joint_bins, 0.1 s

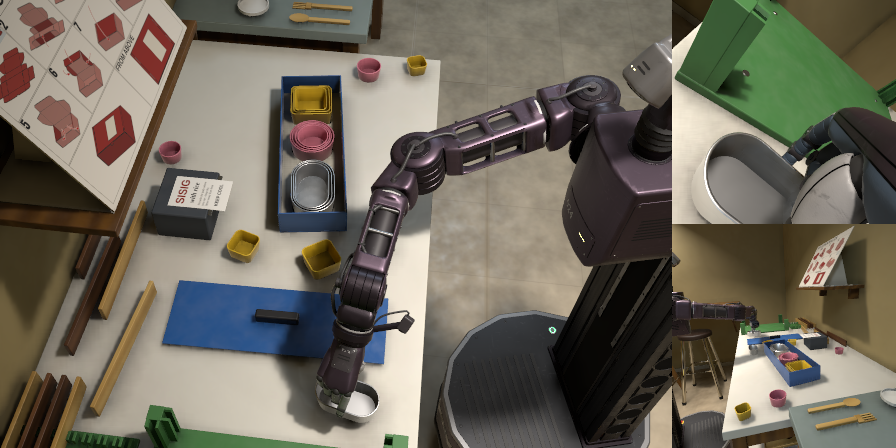R joints 80 -1 -90 65 76 -49 6, 544 187 45, 1 0 -100, 48 88 0, 37, tips 13 5 105, 13 72 106, 5 36 59, -8 34 53, -17 33 48. Torso joints 592. Base. Camera 636 701 1196, -9 -60 -79, -99 14 0

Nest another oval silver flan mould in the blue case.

133 138 129 143 123 123 142 70 128 128 128 128 128 128 128 128 128 128 128 128 128 128 128 128 128 128 128
